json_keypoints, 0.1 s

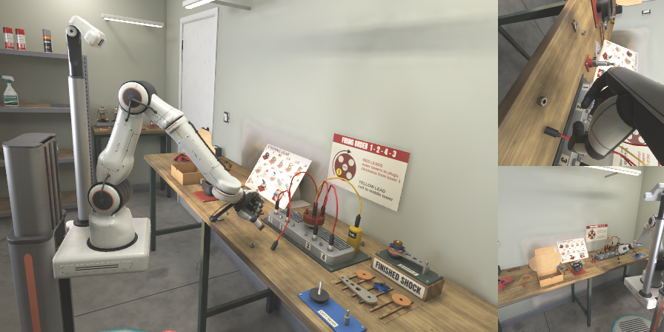R 619 -5 100, 71 -8 -70, 4 100 -7, 17, tips 24 40 155, 24 94 156, 9 62 105, -14 57 94, -31 55 84. Base. Camera 229 -1130 681, 26 93 -27, 96 -25 8
{"arm": {"points": [533.4, 4.8, 183.7, 618.1, -23.5, 101.4, 619.7, 13.1, 98.7], "thumb": [23.9, 39.6, 154.9], "index": [24.1, 93.8, 156.4], "middle": [9.1, 61.5, 104.9], "ring": [-14.0, 57.0, 93.9], "little": [-30.7, 54.9, 84.2]}, "base": [0.0, 0.0, 0.000]}

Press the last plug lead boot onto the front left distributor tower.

{"arm": {"points": [551.3, -33.1, 183.8, 628.2, -60.7, 94.0, 629.0, -23.9, 90.9], "thumb": [23.9, 39.5, 154.9], "index": [23.7, 93.4, 156.3], "middle": [9.1, 61.7, 104.8], "ring": [-14.1, 57.4, 93.7], "little": [-30.3, 54.9, 84.2]}}
